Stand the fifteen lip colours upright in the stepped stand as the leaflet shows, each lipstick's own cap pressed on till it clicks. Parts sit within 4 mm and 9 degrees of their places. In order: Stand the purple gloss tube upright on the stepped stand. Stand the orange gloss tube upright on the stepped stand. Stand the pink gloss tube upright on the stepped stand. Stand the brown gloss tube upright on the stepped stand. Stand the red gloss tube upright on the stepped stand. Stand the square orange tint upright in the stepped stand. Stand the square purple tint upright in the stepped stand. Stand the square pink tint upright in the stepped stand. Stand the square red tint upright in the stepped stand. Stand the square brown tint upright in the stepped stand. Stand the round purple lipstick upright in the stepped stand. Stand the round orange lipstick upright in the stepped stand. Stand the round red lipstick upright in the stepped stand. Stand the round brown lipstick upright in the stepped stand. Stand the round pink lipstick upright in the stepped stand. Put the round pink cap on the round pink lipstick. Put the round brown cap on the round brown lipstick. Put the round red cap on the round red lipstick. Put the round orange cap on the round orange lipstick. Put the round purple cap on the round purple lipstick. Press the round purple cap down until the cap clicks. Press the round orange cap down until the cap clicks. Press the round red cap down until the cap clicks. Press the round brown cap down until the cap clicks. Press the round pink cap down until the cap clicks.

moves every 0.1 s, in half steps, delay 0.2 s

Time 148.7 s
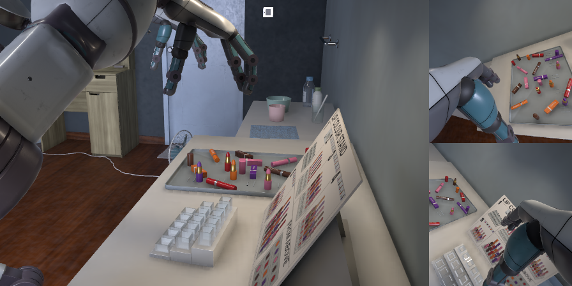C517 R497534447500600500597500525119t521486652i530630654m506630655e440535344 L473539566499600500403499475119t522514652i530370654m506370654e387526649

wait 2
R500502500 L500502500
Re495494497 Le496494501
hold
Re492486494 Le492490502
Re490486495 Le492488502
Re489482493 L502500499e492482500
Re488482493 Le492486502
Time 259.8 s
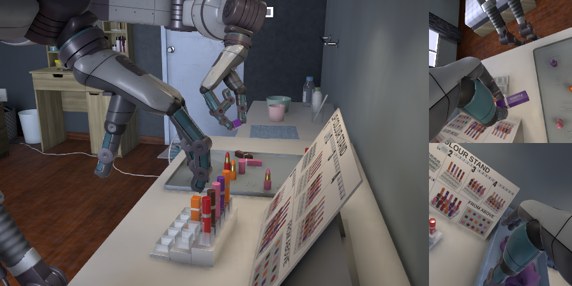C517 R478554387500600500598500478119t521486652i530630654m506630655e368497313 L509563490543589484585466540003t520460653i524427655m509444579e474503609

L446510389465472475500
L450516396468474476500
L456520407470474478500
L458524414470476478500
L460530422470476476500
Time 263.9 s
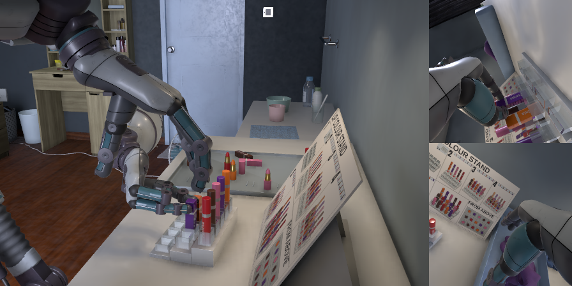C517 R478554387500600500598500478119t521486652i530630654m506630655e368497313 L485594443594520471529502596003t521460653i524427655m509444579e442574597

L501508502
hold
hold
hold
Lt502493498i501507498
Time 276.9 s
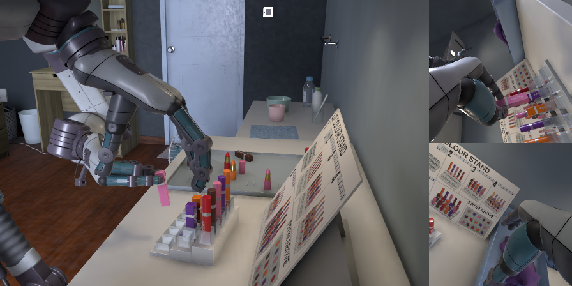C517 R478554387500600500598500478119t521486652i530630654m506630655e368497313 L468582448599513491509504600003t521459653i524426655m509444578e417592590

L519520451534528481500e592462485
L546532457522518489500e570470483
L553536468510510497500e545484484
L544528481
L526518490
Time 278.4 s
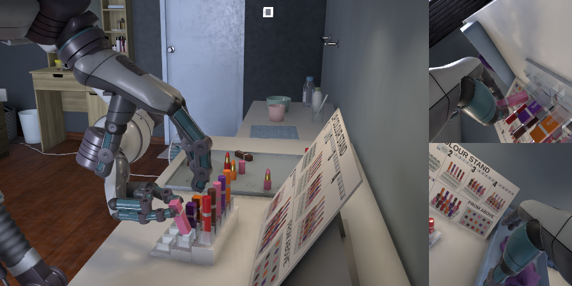C517 R478554387500600500598500478119t521486652i530630654m506630655e368497313 L478592434595506469531477592004t523459653i524425655m509444579e440582587

L490502495
L490502495
hold
L500502500497500505500
L505502503493500512500
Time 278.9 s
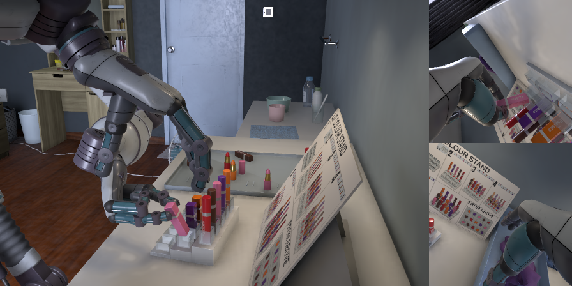C517 R478554387500600500598500478119t521486652i530630654m506630655e368497313 L476592433595506469532477592004t522459653i524425655m509444579e439584586

L508500506493500517500
L510498505493500517500
L510498505491500517500
L510500505490500516500
L512502505492500515500
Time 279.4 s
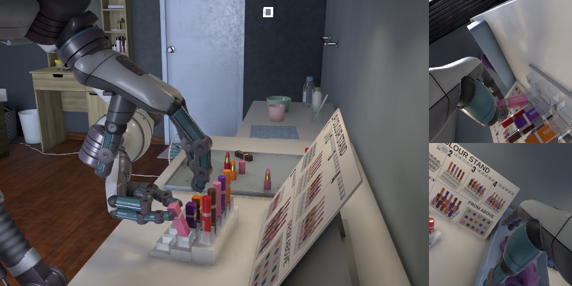C517 R478554387500600500598500478119t521486652i530630654m506630655e368497313 L478593434593517468534487593004t521459653i524425655m509444579e439582588

L510502505494500514500
L512502507494500514500
L511502507493500512500
L510504505493500512500
L509504503493500511500
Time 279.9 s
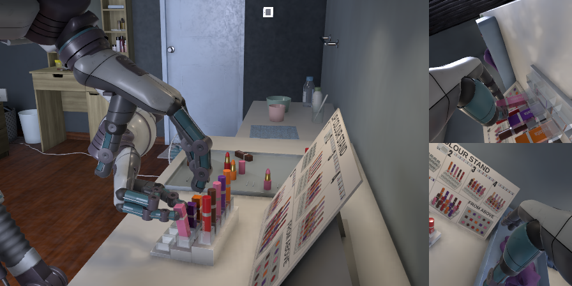C517 R478554387500600500598500478119t521486652i530630654m506630655e368497313 L481593436591526467535498594004t522459653i524425655m509444579e440580591

L507506502494500508500
L505510503497500505500
L503512503499500504500
L501508502
L500504500
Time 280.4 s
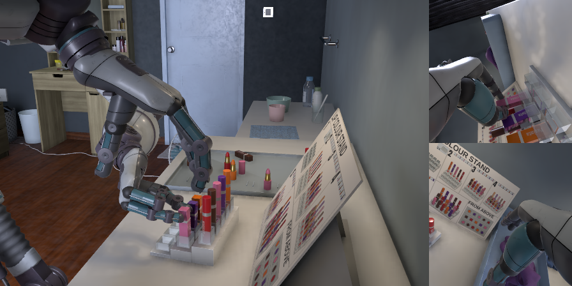C517 R478554387500600500598500478119t521486652i530630654m506630655e368497313 L482596436589531466534504594004t522459653i524425655m509444579e439580592

hold
hold
Lt502495499i501505498
Lt501498500i500502500
Lt500501500i500499500
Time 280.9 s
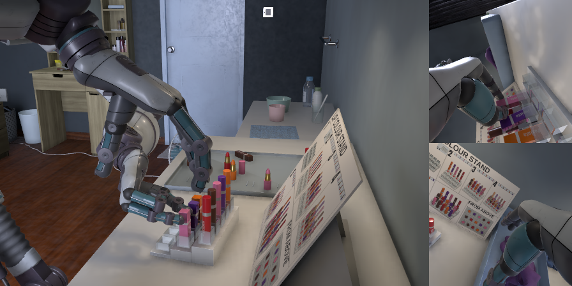C517 R478554387500600500598500478119t521486652i530630654m506630655e368497313 L482596436589532466534504594004t522459653i524425655m509444579e439580592

hold
Lt500501500
Lt500502500i500499500
Lt500503500i500498500
Lt499508500i499493500m500500502
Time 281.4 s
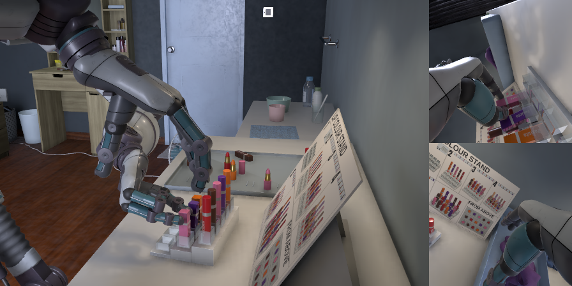C517 R478554387500600500598500478119t521486652i530630654m506630655e368497313 L482596436589532466534504594006t522460653i524423655m509444579e439580592

Lt499511500i499493499m500502505
Lt499513501i499495500m500502509
Lt499513501m500501509
Lt499513501m500500504
Lt499512502m500500503
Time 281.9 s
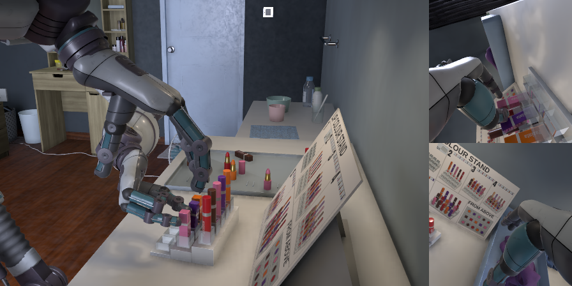C517 R478554387500600500598500478119t521486652i530630654m506630655e368497313 L482596436589532466534504594013t522465652i523416655m509446588e439580592

Lt499512502m500500503
hold
Lm499499502
L505502503
L504502501
L502502499m500500501
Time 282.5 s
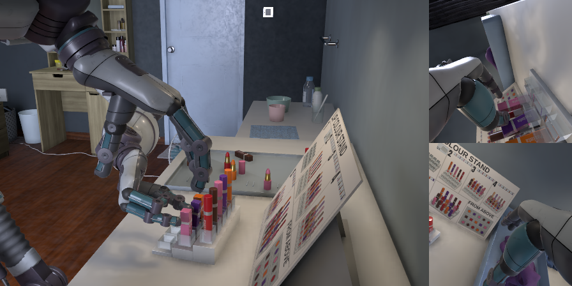C517 R478554387500600500598500478119t521486652i530630654m506630655e368497313 L482596436589532466534504594019t521470653i523416655m508446592e439580592

L501502498t500508502
L501500496
L503488497t500506501
L504468501t500504501e523482501
L509442508502502501500t500502500e546460507
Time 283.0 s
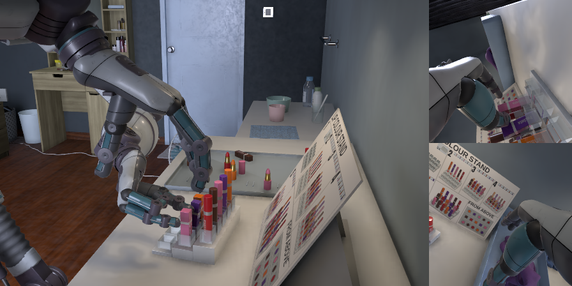C517 R478554387500600500598500478119t521486652i530630654m506630655e368497313 L482595435589532466534504594022t522473654i523416655m508446593e439581591

L515424514505506503500e565440514
L526426526514512506500t500498499e579412528
L538438537524520510500t500494499e584388537
L544448541528522508500t500494499e582372542
L539462540526522509500e575366540
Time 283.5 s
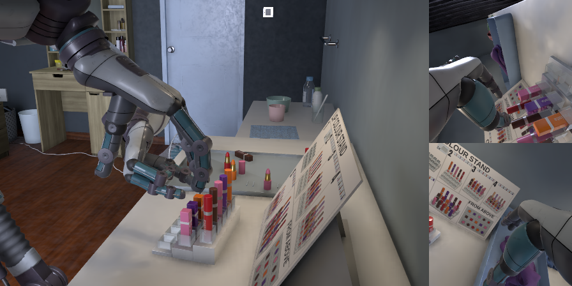C517 R478554387500600500598500478119t521486652i530630654m506630655e368496313 L487579440585538463542497591021t522473654i523416655m508446593e455563596

L539470539526520509500e567364534
L541476540526520511500t500499500e557364529
L544476543524520512500
L547478545524520512500
L550480548526522511500
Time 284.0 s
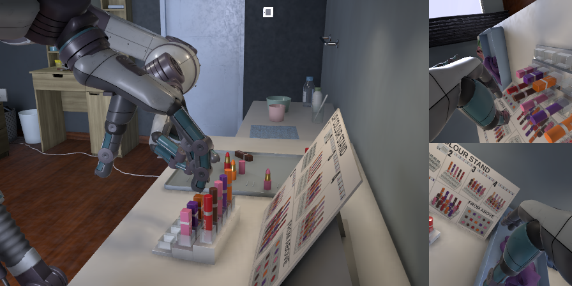C517 R478554387500600500598500478119t521486652i530630654m506630655e368496313 L497573450574552458558481579018t522469653i523416655m508446593e470530605

L555482552528522510500
L559484558531522512500
L568486565533524513500
L581486576538530514500
L590488584540532515500
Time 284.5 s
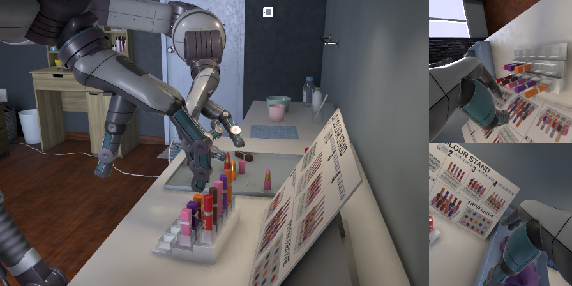C517 R478554387500600500598500478119t521486652i530630654m506630655e368496313 L510569465561568460574470560017t522469653i523416655m508446593e474505608

L593492587541532517500
L593498587542532515500
L593504587542532515500e540472444
L590510584544532514500e545470432
L590520584546534513500e544476424
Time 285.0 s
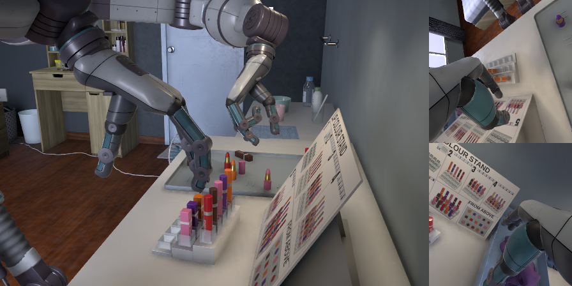C517 R478554388500600500598500478119t521486652i530630654m506630655e368497313 L533569489540587471591466524017t522469653i523416655m508446593e480498601

L589528580546534513500e545484413
L586540577548534513500e545492405
L577552571548534513500e544502397
L571560564550534512500e540510390
L565570558549536510500e535522385
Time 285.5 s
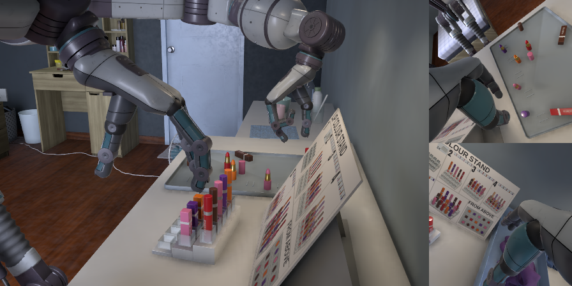C517 R478554388500600500598500478119t521486652i530630654m506630655e368497313 L553578511522597495596478483017t522469653i523416655m508446593e491496579

L557584552547536511500e529538381
L546588541541530511500e519548390
L531588528531522505500e511552411
L517574516519514501500
L507554508
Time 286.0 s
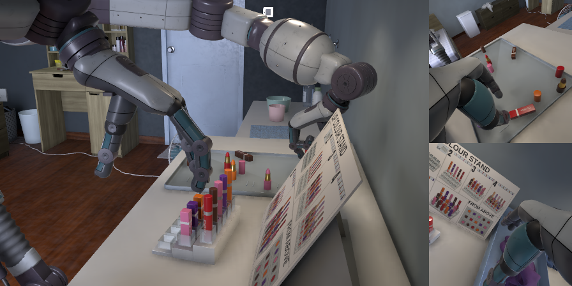C517 R478554387499600500598500478119t521486652i530630654m506630655e368497313 L566598524513596524588500453017t522469653i523416655m508446593e498506552

L501534502
L500516500
hold
hold
hold
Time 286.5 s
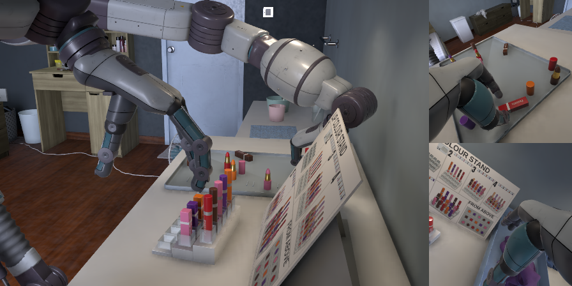C517 R478554387500600500598500478119t521486652i530630654m506630655e368497313 L567606525515595527587501450017t522469653i523416655m508446593e497511548

L500504500
L500508500
L499512498
L499512498
L499512498
L500512500
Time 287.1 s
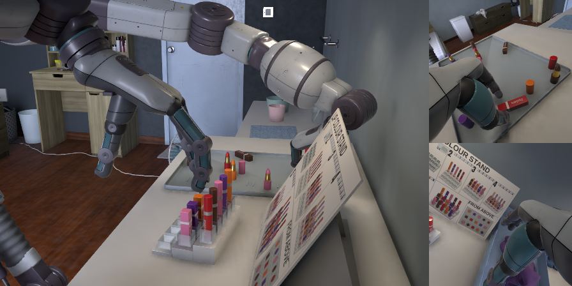C517 R478554387500600500598500478119t521486652i530630654m506630655e368497313 L567608525515595527587501450017t522469653i523416655m508446593e497512547

L500512500
L500512500
L499512498
L499510498
hold
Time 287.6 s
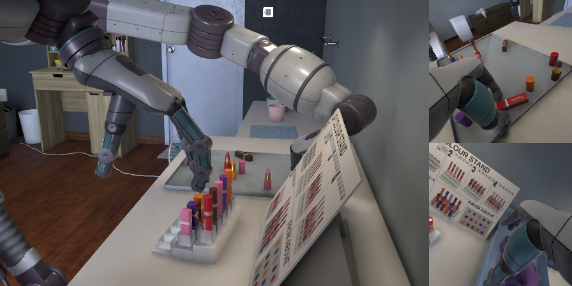C517 R478554387500600500598500478119t521486652i530630654m506630655e368497313 L567611525515595527587501450017t522469653i523416655m508446593e497514546

L500500500
Lt499500500
hold
hold
Lt499500500
hold
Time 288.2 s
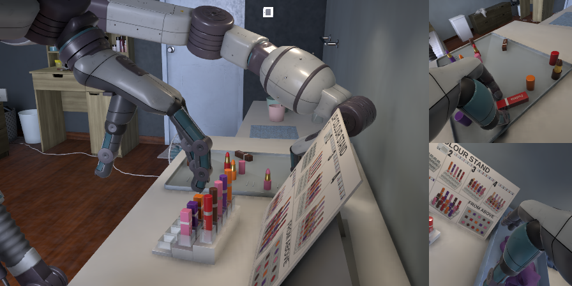C517 R478554387500600500598500478119t521486652i530630654m506630655e368497313 L567611525515595527587501450017t522468653i523416655m508446593e497515546

Lt499497500i500504500
Lt500495500i501506500
Lt500495500
Lt500495500i501506500
Lt499495500i500506500
Lt499495500i500506500
Lt500495500i501506500
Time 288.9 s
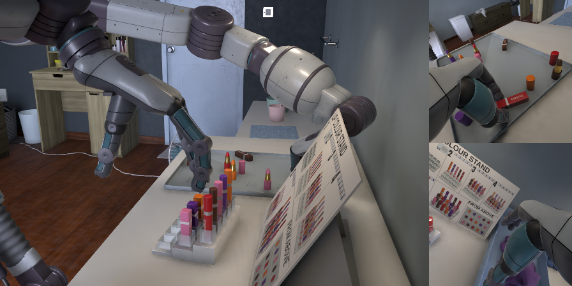C517 R478554387500600500598500478119t521486652i530630654m506630655e368497313 L567611525515595527587500450008t522463654i524423655m508446593e497515546

Lt500497499i500503499
Lt500492497i501508497m500500497
Lt501487496i502512496m500501496
L501494502t501489497i502510497
L500480500t501494498i501506498m500500496
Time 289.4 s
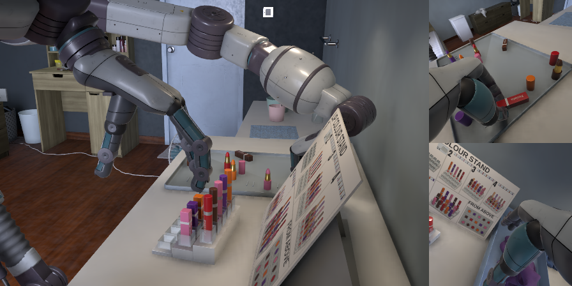C517 R478554387500600500598500478119t521486652i530630654m506630655e368497313 L567611525515595527587501450004t521461653i524427655m508446592e497515546

L499458498m500500496
L495434497500498500500m500500496
L483418493494492500500t502493498m500500496
L468410483480476497500t501491498i501508498m500500496e493444575
L451416475467464495500t501490498i501509497m500500496e487450598
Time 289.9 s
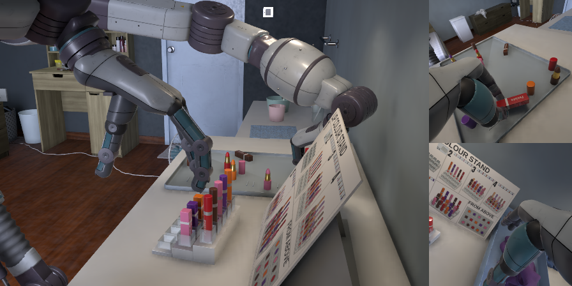C517 R478554387500600500598500478119t521486652i530630654m506630655e368497313 L567601524515595527587500451004t521461653i524427655m508446586e497507552

L441428470461456495500t502489498i502511497m500500496e476466609
L433444466459456496500t502488497i502512496m500499497e469484612
L428456461459454496500t502486496i502513496e462494611
L420464457459454496500m500498499
L415470452459456496500
